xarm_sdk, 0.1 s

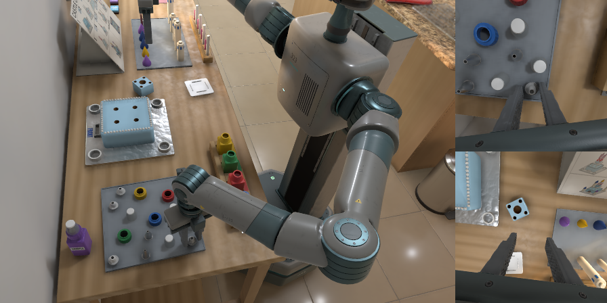R 458 -497 1067, 0 0 -100, -26 -96 0, 56. L 591 230 882, 0 0 -100, -100 -6 0, 31. Base. Camera 768 632 1767, -35 -55 -75, -89 45 9
right.set_servo_cartesian([457.9, -497.5, 1067.5, -180.0, -0.2, -15.3])
right.set_gripper_position(373)
left.set_servo_cartesian([590.7, 229.9, 882.0, 179.9, 0.0, -86.6])
left.set_gripper_position(207)
base.move(0.0, 0.0, 0.0)

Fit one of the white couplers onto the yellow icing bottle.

right.set_servo_cartesian([457.6, -497.4, 1067.6, -180.0, -0.2, -15.3])
left.set_servo_cartesian([590.4, 229.8, 882.3, 179.8, 0.1, -86.7])
left.set_gripper_position(1)
